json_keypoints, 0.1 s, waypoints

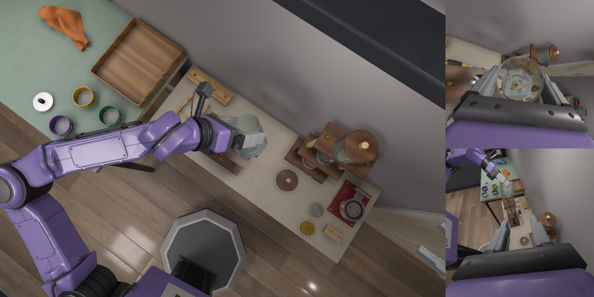R 505 -273 1358, 29 81 -51, 95 -29 9, 44. L 565 97 1212, 51 -58 -64, -19 -80 57, 83. Base. Camera 428 89 1794, 13 6 -99, 45 -89 0
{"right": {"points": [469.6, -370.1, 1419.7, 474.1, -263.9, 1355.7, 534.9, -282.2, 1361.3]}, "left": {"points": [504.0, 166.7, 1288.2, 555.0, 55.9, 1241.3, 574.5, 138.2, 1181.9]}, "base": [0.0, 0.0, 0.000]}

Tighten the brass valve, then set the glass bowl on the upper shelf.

{"right": {"points": [468.1, -370.9, 1418.8, 472.9, -264.1, 1355.8, 533.6, -282.8, 1360.9]}, "left": {"points": [492.1, 162.4, 1290.5, 550.1, 70.4, 1221.6, 573.3, 155.3, 1190.8]}, "base": [-0.1, 0.0, 0.000]}
